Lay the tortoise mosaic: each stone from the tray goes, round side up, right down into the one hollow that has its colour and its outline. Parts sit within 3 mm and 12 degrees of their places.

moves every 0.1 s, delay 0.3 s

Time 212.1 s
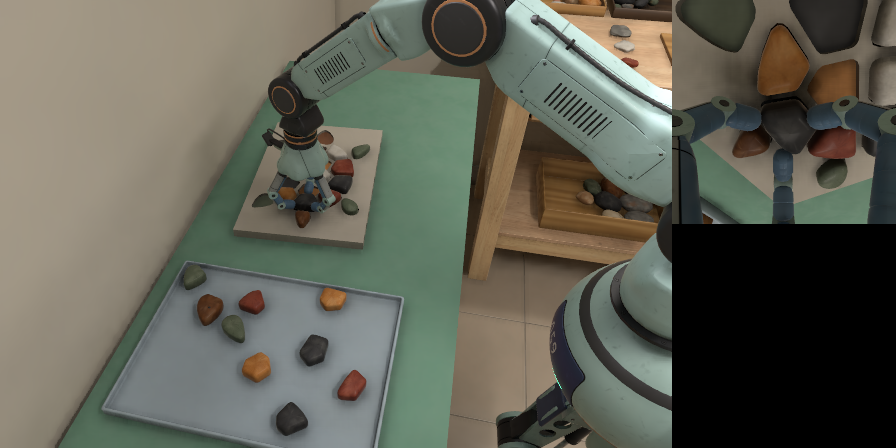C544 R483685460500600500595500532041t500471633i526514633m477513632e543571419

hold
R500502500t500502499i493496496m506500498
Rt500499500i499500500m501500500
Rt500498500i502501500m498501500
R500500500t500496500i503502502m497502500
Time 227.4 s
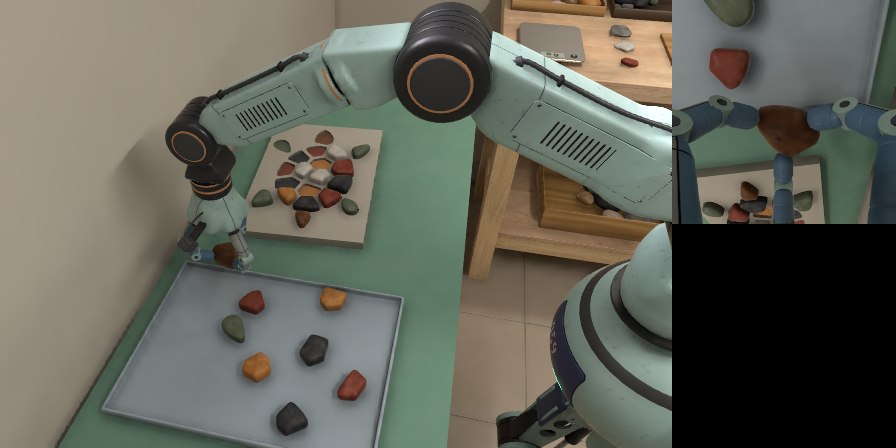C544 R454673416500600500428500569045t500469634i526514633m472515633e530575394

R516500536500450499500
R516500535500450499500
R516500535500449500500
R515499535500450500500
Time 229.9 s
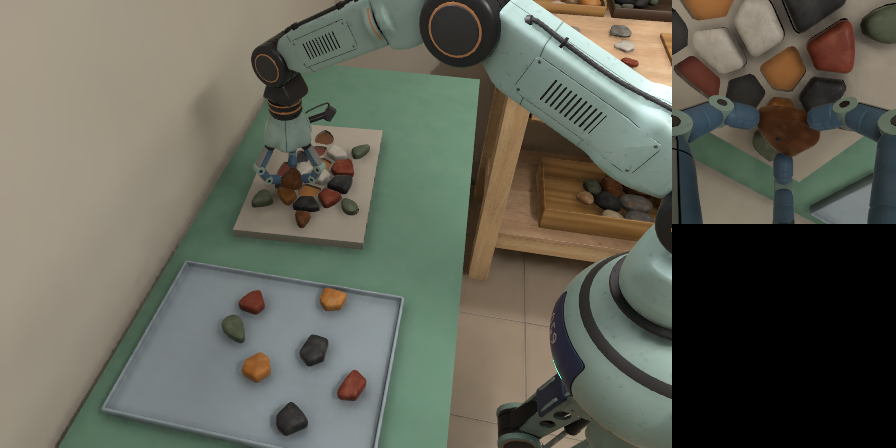C544 R477674469500600501501501400045t500469634i526514633m472515633e542574424

B496466501
B496464500
B496463500
B495463500
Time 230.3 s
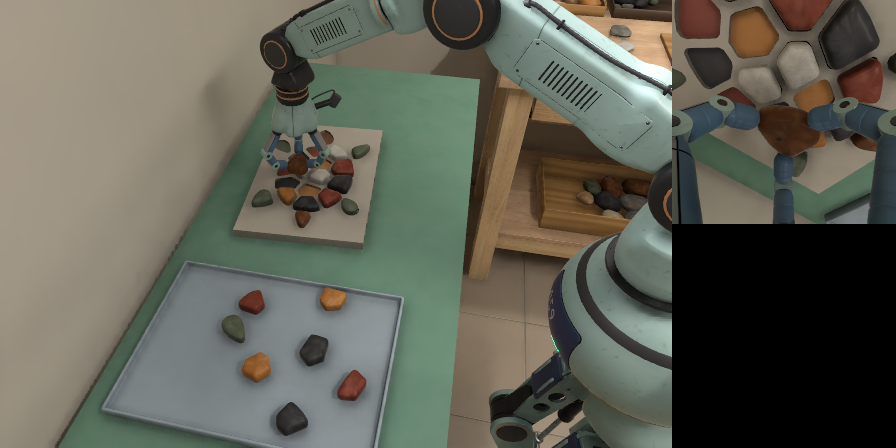C544 R479674480500600501501501400045t500470633i526515633m472515633e545574435

B495463500
R500499500 B496464500
B496466501
B496468501
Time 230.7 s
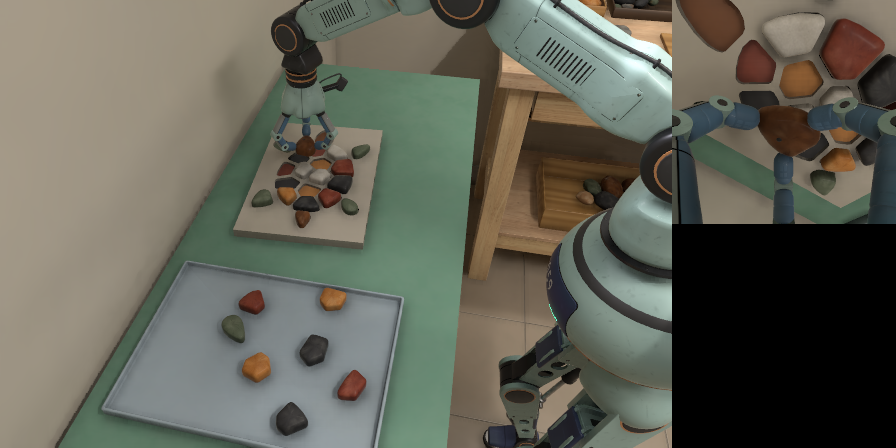C544 R483674495500600501501501400045t500470633i526515633m472515633e549574451

B497471500
Rm516493491 B497475500
B497479500
B498482500
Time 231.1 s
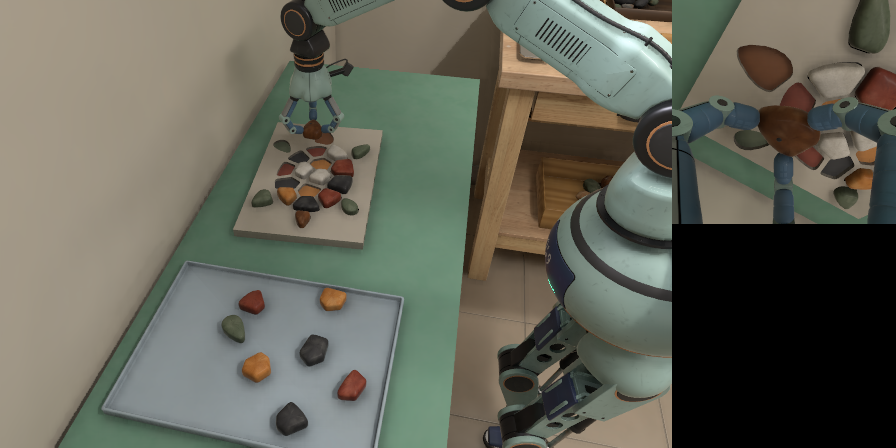C544 R487674512500600501501501400045t500470633i526515633m472515633e552574465

B499487500
B499492500
hold
hold
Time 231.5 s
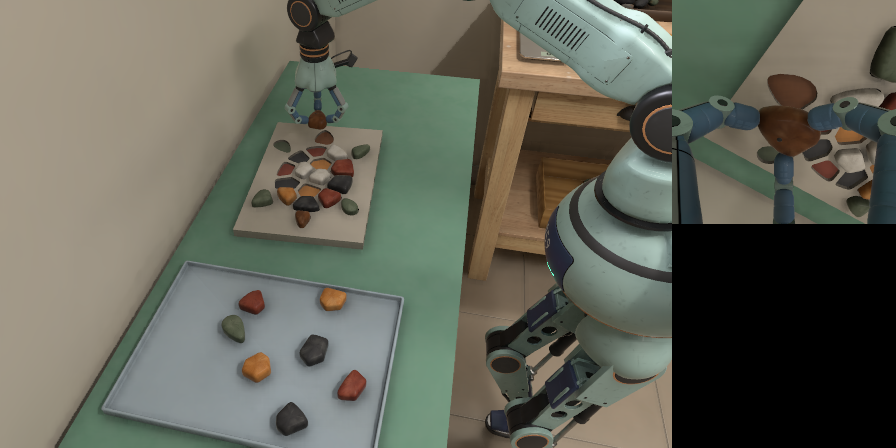C544 R489674520500600501501501400045t500470633i526515633m473516633e554574475

hold
hold
hold
hold
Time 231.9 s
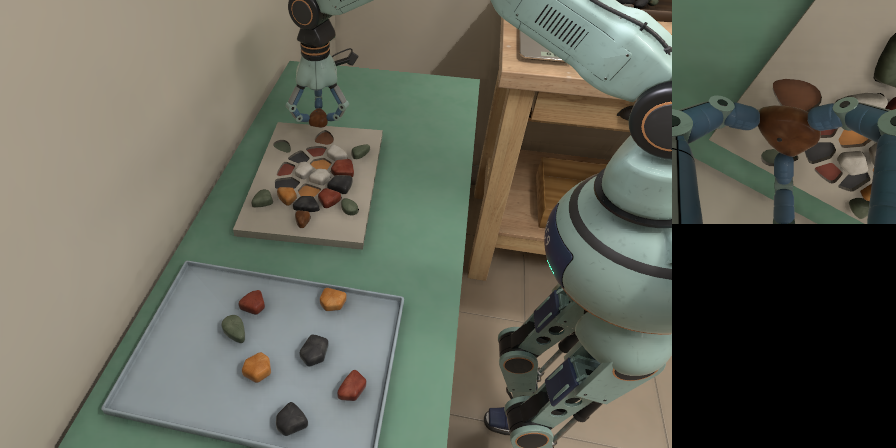C544 R489674521500600501501501400045t500470633i526515633m473516633e555574477

hold
R506509498500501500500
R510519496499503499500
R507521497
